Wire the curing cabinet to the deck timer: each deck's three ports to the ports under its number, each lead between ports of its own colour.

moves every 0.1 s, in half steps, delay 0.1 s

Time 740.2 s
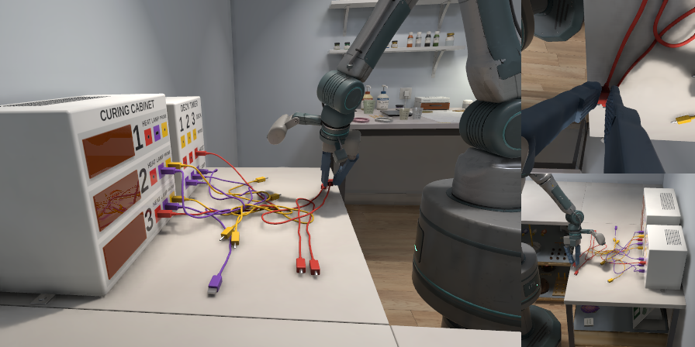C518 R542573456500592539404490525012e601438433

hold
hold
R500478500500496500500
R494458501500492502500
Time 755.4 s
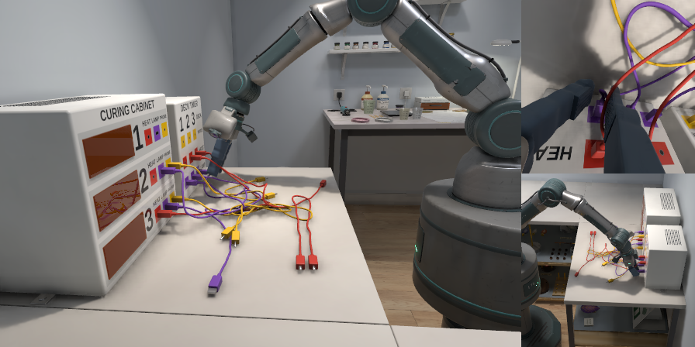C518 R463571474462591485495482402021e565464458

R491496502
R502496500
R511494498
R515492497
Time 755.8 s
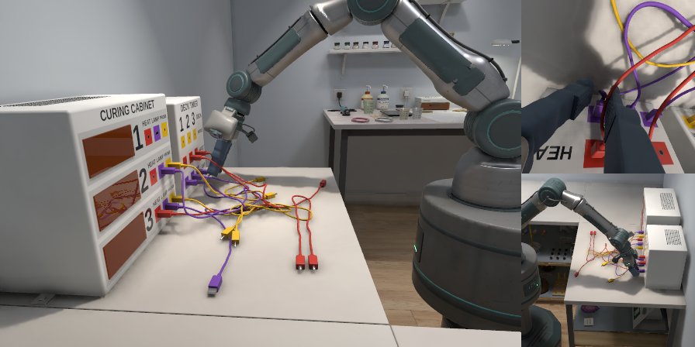C518 R463571474461591486494482402021e566463458

R518488493
R518486491
R516476493
R513466498
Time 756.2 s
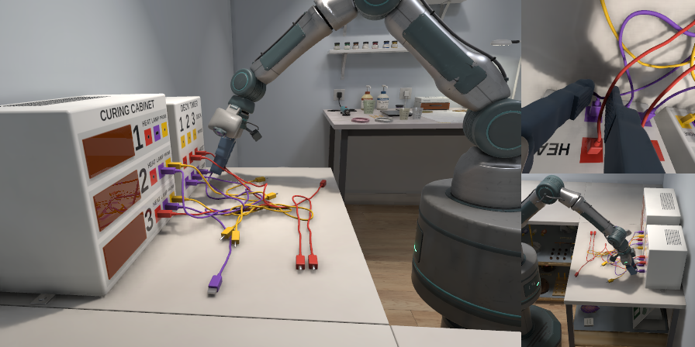C518 R466568473461591486494483402021e569459456

R510460500
R510460500
R509458498
R511460498
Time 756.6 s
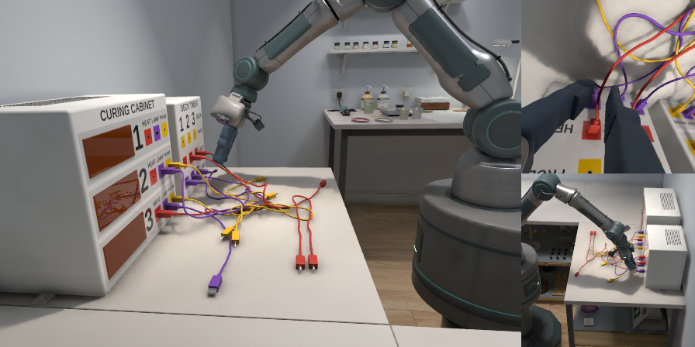C518 R468560473461591486494483402021e573456455

R510460500
R510462500
R515464495500498500500
R521466486500494500500
